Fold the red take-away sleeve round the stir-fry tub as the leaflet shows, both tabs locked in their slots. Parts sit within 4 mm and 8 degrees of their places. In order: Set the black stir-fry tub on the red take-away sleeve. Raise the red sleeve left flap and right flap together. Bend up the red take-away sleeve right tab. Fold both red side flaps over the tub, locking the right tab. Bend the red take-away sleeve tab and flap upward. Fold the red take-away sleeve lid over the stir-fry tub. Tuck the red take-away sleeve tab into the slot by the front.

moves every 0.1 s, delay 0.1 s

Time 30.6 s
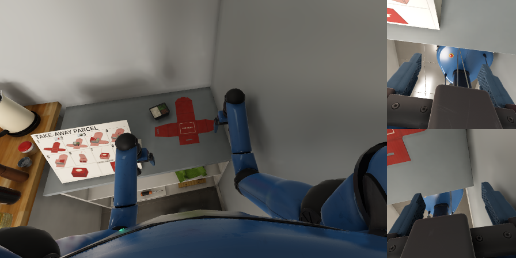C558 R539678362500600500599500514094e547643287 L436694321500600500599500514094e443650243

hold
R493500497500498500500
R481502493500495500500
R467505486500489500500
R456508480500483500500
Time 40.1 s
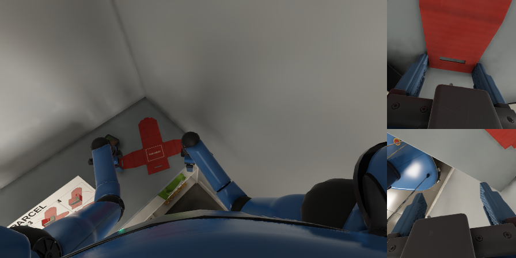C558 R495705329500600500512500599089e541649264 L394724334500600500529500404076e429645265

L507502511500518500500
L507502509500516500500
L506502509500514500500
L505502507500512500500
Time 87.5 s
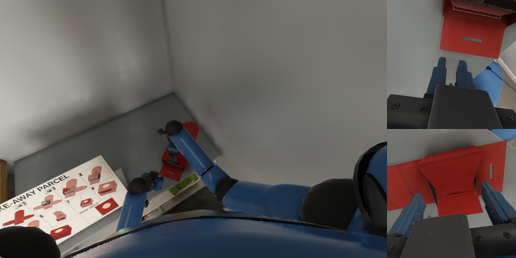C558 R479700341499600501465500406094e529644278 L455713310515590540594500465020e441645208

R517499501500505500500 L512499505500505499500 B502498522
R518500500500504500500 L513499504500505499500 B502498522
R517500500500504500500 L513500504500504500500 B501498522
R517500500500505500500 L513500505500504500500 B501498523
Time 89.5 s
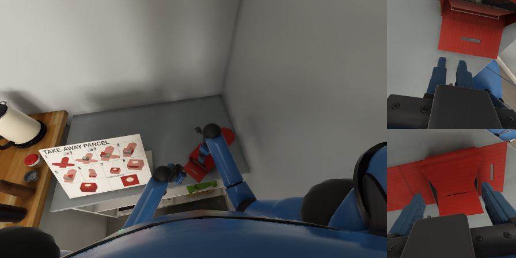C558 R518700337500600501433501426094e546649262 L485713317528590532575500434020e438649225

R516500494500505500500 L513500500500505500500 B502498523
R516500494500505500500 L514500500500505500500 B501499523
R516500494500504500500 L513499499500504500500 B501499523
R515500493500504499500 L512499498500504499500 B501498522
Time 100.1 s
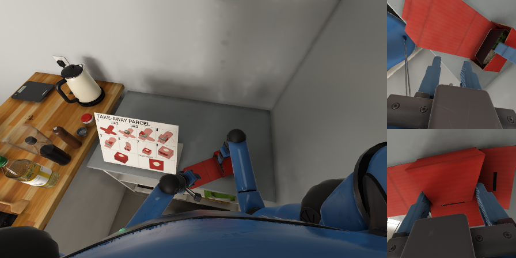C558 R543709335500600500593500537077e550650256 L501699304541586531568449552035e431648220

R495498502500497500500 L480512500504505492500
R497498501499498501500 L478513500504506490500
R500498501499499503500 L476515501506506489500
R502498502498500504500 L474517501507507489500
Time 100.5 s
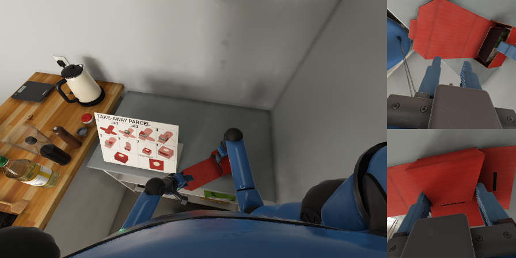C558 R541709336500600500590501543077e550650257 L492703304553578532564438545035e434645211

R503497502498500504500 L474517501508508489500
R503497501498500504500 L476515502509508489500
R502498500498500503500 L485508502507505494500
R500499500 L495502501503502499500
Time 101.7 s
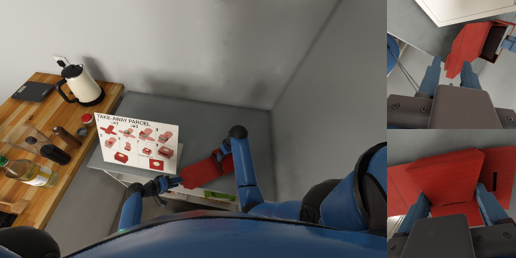C558 R542708337492600497590508543077e550650259 L482714306571562534556421527035e445647213

L502476500500500500468
L503472501
L504475502
L503481501
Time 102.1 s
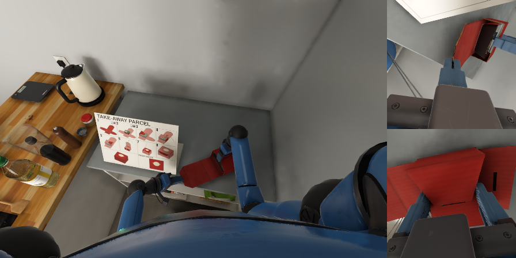C558 R542708337492600496590509543077e550650259 L484707307571562534556421527002e444646211

L502488501
L500493500499500501500
L499499499497500507500
L498505498492500517500
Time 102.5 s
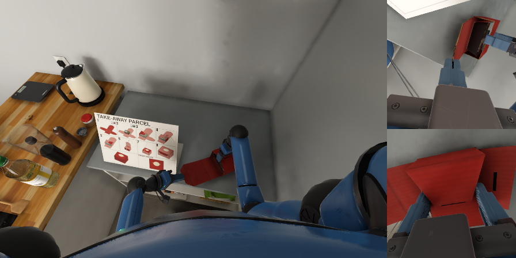C558 R541708337491599495590510542077e550650260 L485699308571562533556422527001e443646210

L497508498489501523500
L497510499487501526500
L497512499487500527500
L496513499487500526500
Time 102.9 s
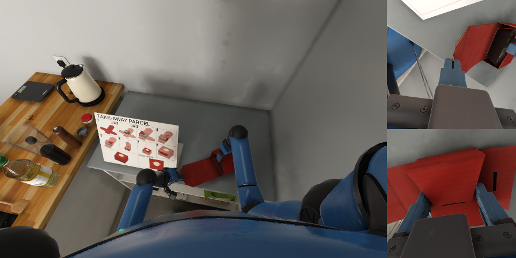C558 R541708337492600496590509543077e550650260 L485703308547585522577448537001e438648217

L496515499487501526500
L497515499487501527500
L499515499487500526500
L499516499487500526500
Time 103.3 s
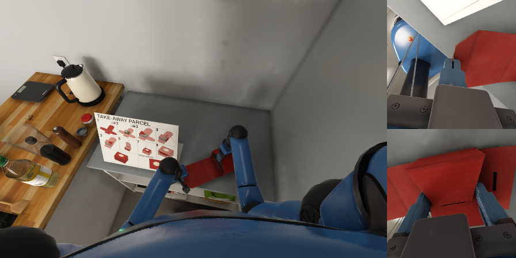C558 R541708337492600496590508542077e550650259 L483709307508600504590491543001e442650234

L499515499487500525500
L500514500488500524500
L501512500489500523500
L501510500489500521500
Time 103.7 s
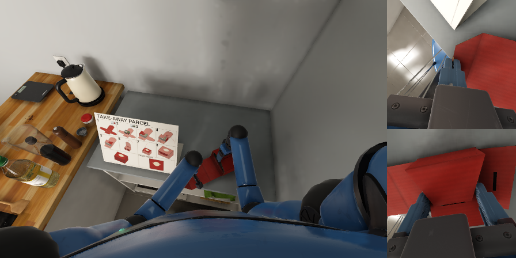C558 R542708337493600496590508543077e550650259 L483716307468594485585535540001e454648252

L502505500491500517500
L504495501
L506490502499500501500
L507490503
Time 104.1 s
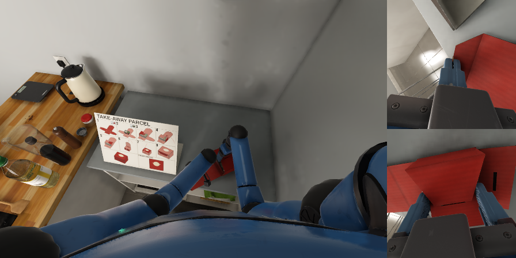C558 R542708337493600496590508543077e549650259 L484718307446581475573559535001e466642265

L508492504
L509494504
L508496503500500499521
L505498502
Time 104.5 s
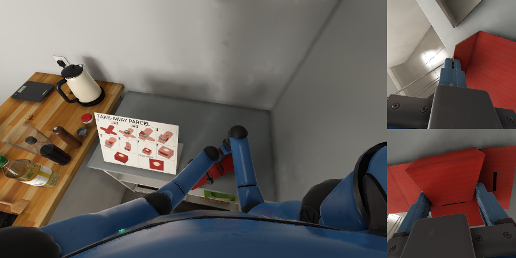C558 R542708337494600497590507543077e550650259 L487714309446580475573560535001e469641266

hold
hold
hold
hold
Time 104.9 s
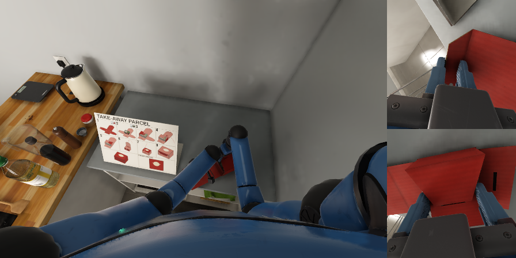C558 R542708337493600497590508543077e550650259 L488714309446581475573559535022e469641267

hold
hold
L496498498504500492500
L492495496508500483500
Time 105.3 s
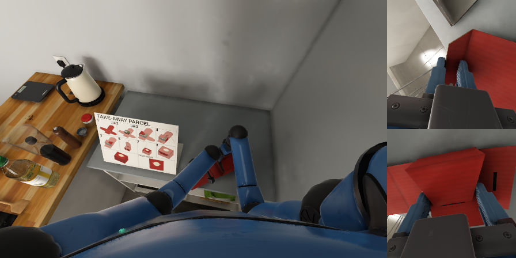C558 R542708337493600497590508543077e550650259 L488714309447581475573559535022e469641267

L489494495509500480500
L491502495510500478500
L494515496512500475500
L501517500510500480500
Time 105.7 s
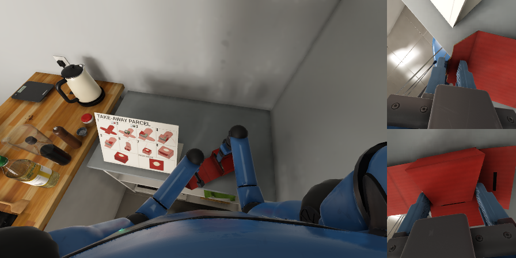C558 R542708337492600496590508543077e550650260 L484714307478597489588525541022e454648251

L510511505505500491500
L515504507500500502500
L515497507496500508500
L513495507494500512500
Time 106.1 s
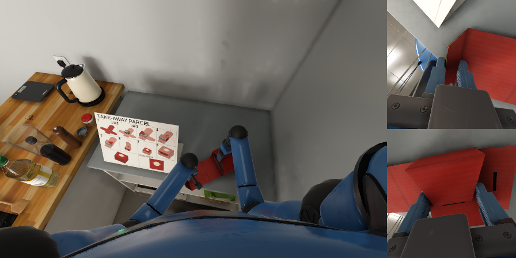C558 R542708337493600497590508543077e550650260 L487718309488599495590513542023e450649247

L512498506494500514500
L512501506495500512500
L511502505496500508500
L505495502500500500500
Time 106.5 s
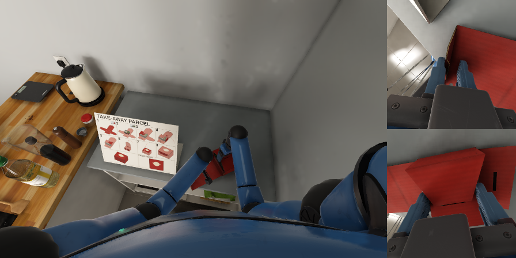C558 R542708337493600497590507543077e550650259 L493717312468594485585535540022e460646259

L497484498505500489500
L490476495508500482488
L486473493511500477500
L485474492512500473478
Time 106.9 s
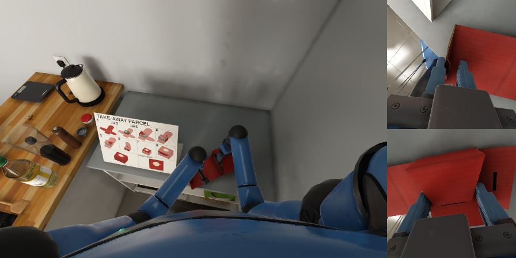C558 R542708337493600496590508543077e549650259 L491710311486599493589515542022e455648252

L479485489513500471500
L473499487514500471500
L475510487515500470500
L487524492515500469500
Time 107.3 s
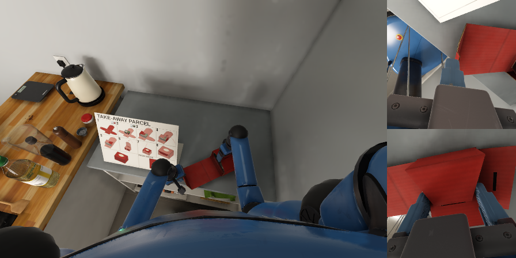C558 R542708337492600496590509543077e550650260 L482705306530594513585467540000e439649227

L498534498515500470500
L510531506513499476500
L522522512509498484500
L525512513505499490500
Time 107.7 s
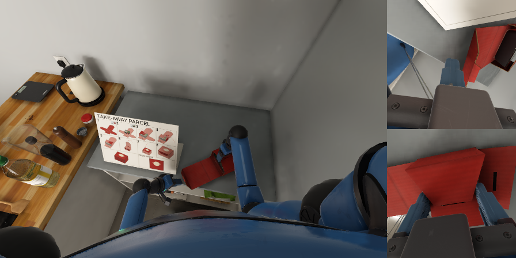C558 R542708337492600496590509543077e550650260 L483718307564571530564429530000e442647214

L521503510503500494500
R499501499501500498500 L514487506
R498502498502500496500 L510472503
R497502498502500495500 L510465504
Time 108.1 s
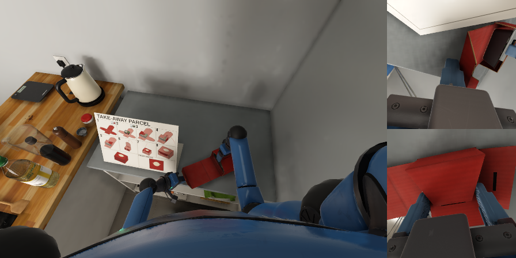C558 R542708337494600497590507543077e550650259 L491717311569565533558424528000e441648218

R497502498502500496500 L513465505
L515469507
R499501499500499500518 L516474509
L516479509
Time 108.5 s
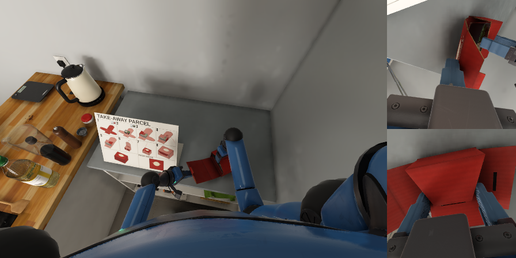C558 R541709337500600500590500543077e550650257 L497701314569565533559424528000e439648218

R500501500500500500500 L514483507
L509490503
L504496501
hold
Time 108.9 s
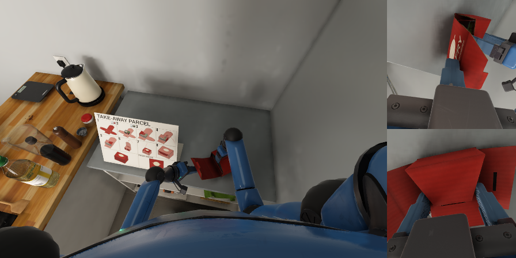C558 R540709337500600500590500543077e550650257 L502695316569565533558424528000e438648221

hold
hold
hold
R500489500
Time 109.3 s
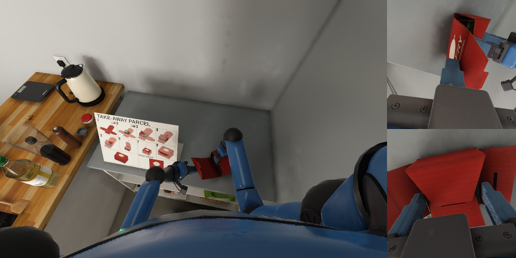C558 R540709337500600500590500543094e550650257 L502695316569565533558424528000e438648221

R500479500
R502482501500497500500
R505491502499492501496 L500500500500500500510
R511497504499483503500 L502499501500500500508
